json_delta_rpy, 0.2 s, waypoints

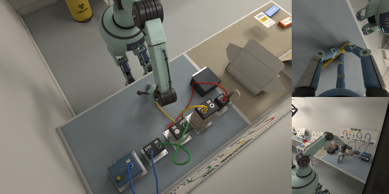R 401 -142 17, -56 5 -83, -33 90 28, 11, tips 0 -9 146, 18 10 147, -9 7 147. Base. Camera 785 -415 991, -35 22 -91, 57 82 -2

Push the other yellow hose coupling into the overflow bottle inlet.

{"arm": {"position": {"x": 0.3, "y": 0.0, "z": 16.8}, "rotation": {"roll": -0.4, "pitch": -1.8, "yaw": -0.5}, "grip": 0.00, "thumb": {"thumb_x": 0.0, "thumb_y": 4.9, "thumb_z": -2.6}, "index": {"index_x": -9.8, "index_y": -5.1, "index_z": -3.7}, "middle": {"middle_x": 8.3, "middle_y": -7.4, "middle_z": -5.0}}, "base": {"forward": 0.1, "left": -0.1, "turn_left": 0.0}}
